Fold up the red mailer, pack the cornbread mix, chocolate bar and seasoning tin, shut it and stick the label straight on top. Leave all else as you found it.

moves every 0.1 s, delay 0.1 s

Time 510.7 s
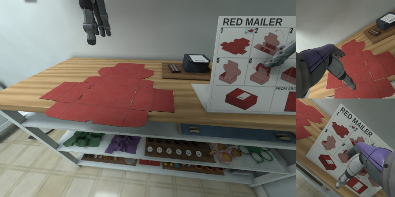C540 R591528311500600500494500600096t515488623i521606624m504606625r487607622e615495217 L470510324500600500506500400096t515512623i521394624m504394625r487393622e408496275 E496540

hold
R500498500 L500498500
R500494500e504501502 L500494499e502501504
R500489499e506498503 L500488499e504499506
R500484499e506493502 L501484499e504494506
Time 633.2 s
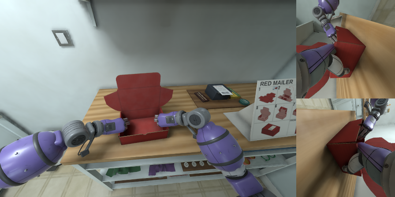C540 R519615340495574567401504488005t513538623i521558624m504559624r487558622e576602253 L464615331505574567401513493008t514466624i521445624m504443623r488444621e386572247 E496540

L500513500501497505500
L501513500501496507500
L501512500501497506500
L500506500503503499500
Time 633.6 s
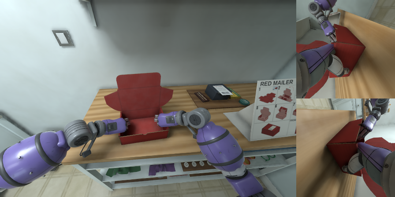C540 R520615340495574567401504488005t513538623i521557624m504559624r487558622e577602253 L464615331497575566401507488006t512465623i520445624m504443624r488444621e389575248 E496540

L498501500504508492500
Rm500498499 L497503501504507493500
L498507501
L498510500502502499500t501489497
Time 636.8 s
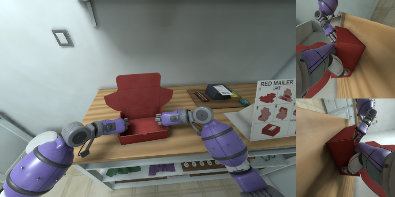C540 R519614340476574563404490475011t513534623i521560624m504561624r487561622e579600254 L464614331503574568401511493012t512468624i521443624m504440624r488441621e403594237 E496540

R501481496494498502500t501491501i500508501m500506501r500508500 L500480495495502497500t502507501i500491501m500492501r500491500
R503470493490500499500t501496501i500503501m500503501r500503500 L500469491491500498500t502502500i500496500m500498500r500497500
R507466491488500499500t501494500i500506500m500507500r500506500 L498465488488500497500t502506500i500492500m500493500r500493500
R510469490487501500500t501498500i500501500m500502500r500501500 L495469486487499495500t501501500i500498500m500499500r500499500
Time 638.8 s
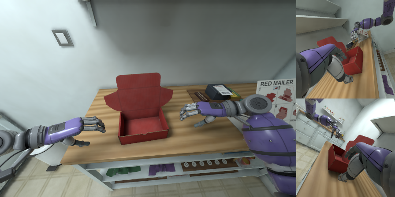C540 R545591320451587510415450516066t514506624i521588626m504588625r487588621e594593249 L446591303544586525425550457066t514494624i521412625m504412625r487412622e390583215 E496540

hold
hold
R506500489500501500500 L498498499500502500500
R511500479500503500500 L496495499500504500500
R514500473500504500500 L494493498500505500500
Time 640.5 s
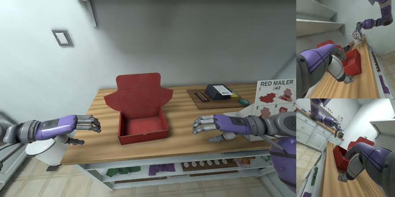C540 R554591303452587513416450522066t515506624i521588626m504588625r487588621e596594230 L443588302546586520421550466067t515494624i521412625m504412625r487412622e388580218 E496540

B502492498
R501500501 B503489497
B503485495
B503482494
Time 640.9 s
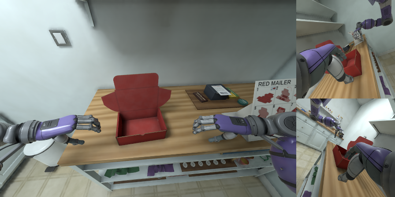C540 R554591303452587513416450522066t515506624i521588626m504588625r487588621e597594230 L443588302546586520421550466067t515494624i521412625m504412625r487412622e388580218 E496540

B504479493
B505476492
B506473492
B506471491
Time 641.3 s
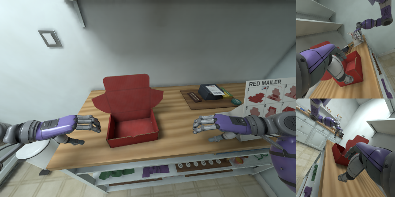C540 R554591303452587513416450522066t515506624i521588626m504588625r487588621e597594230 L443588302546586520421550466067t515494624i521412625m504412625r487412622e388580218 E496540

B506470491
B506467489
B507465489
B508464489
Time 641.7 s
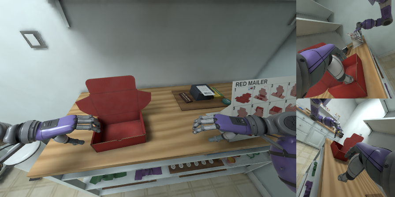C540 R554591303452587513416450522066t515506624i521588626m504588625r487588621e597594230 L443588302546586520421550466067t515494624i521412625m504412625r487412622e388580218 E496540

B508461488
B508460487
B508461487
B508460487
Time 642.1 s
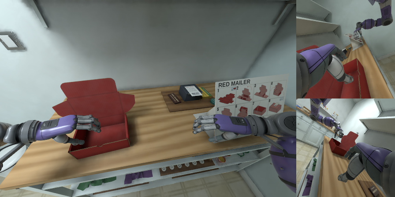C540 R554591303452587513416450522066t515506624i521588626m504588625r487588621e596594230 L443588302546586520421550466067t515494624i521412625m504412625r487412622e388580218 E496540

B508459487
B508460488
B508460488
B508461488
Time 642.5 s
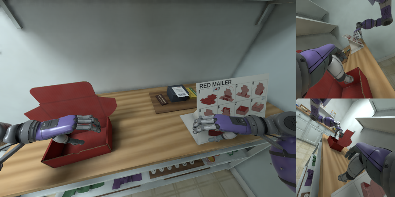C540 R554591303452587513416450522066t515506624i521588626m504588625r487588621e596594230 L443588302546586520421550466067t515494624i521412625m504412625r487412622e388580218 E496540

B508461488
B507462488
B507465489
B507466489
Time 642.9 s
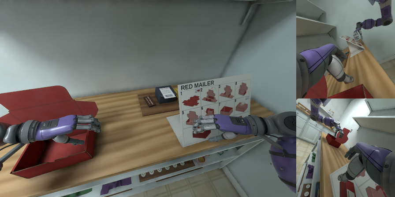C540 R554591303452587513416450522066t515506624i521588626m504588625r487588621e596594230 L443588302546586520421550466067t515494624i521412625m504412625r487412622e388580218 E496540

B507468490
B506470490
B505473491
B505475492
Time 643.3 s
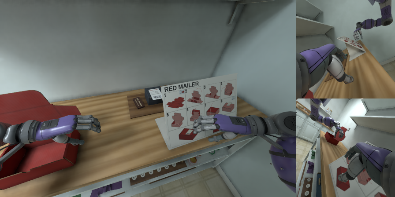C540 R554591303452587513416450522066t515506624i521588626m504588625r487588621e596594230 L443588302546586520421550466067t515494624i521412625m504412625r487412622e388580218 E496540

B504478493
B504481494
B504484495
B503486496
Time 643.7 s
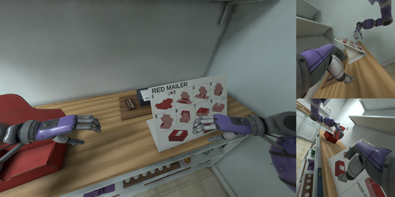C540 R554591303452587513416450522066t515506624i521588626m504588625r487588621e596594230 L443588302546586520421550466067t515494624i521412625m504412625r487412622e388580218 E496540

B502490497
B501494498
B501497499
hold
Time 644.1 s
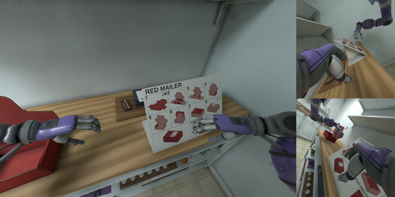C540 R554591303452587513416450522066t515506624i521588626m504588625r487588621e596594230 L443588302546587520421550466067t515494624i521412625m504412625r487412622e388580218 E496540

hold
hold
hold
R500499500 L500499500
Re502503502 Le498502501
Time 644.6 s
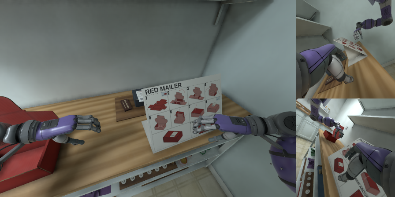C540 R554591303452587513416450522066t515506624i521588626m504588625r487588621e596594230 L443588302546586520421550466067t515494624i521412625m504412625r487412622e388580218 E496540

R500499500e504507504 L500499500e496505503
Re505510505 L500499500e495508504
R500498500e506511506 Le495509505
Re507512507 Le494511505
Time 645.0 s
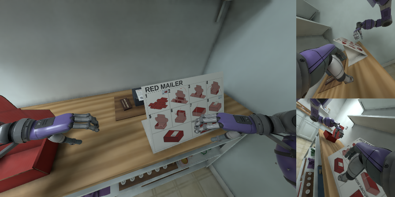C540 R554587302452587513416450522066t515506624i521588626m504588625r487588621e598592230 L443583300546587520421550465067t515494624i521412625m504412625r487412622e387578217 E496540

Re508513508 Le493512506
Re508513509 Le493512506
Re508513509 Le493512506
R500500500e508512508 L500500500e494511506
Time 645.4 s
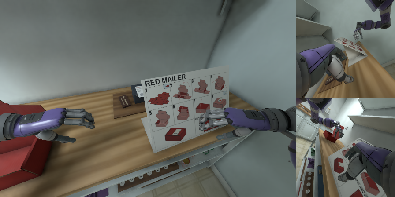C540 R554577299452587513416451522066t515506624i521588626m504588625r487588621e601588230 L443574297546587520421550465067t515494624i521412625m504412625r487412622e384573217 E496540

Re507511507 Le494510506
Re506509507 Le495508505
R500501501e505507505 L500500500e496507504
Re503505503 L500501500e498505503
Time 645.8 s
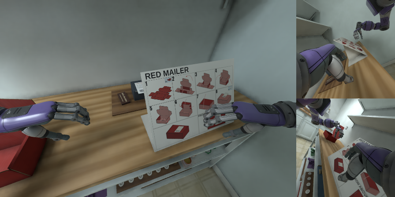C540 R554570297452587513416450522066t515506624i521588626m504588625r487588621e605585231 L443566295546587520421550466067t515494624i521412625m504412625r487412622e382570217 E496540

R500501500 Le499504501
hold
hold
hold
hold
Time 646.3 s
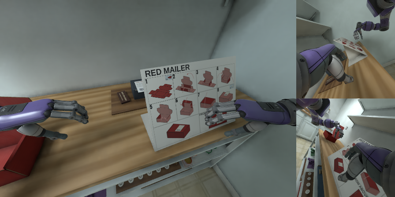C540 R554568296452587513416450522066t515506624i521588626m504588625r487588621e606584232 L444564295546586520421550466067t515494624i521412625m504412625r487412622e381569218 E496540

E506500
E527500
E557500
E586500
E600500
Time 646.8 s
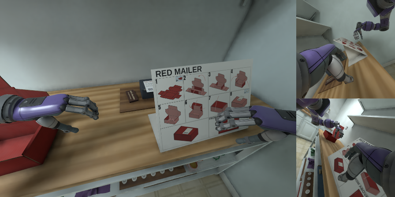C540 R562568288454587519420450533066t515506624i521588626m504588625r487588621e605584218 L452564301548586514417550476067t515494624i521412625m504412625r487412622e381569233 E503540

E593500
E565500
hold
hold
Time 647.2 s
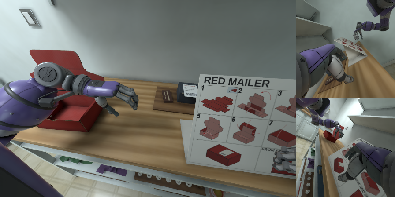C540 R578568262464587534436450559066t515506624i521588626m504588625r487588621e593584181 L480564313550586496414550507067t515494624i521412625m504412625r487412622e389569275 E524540

hold
hold
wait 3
Lt500504500i500495499m500498499
Lt500516499i500482496m500488498r500494499
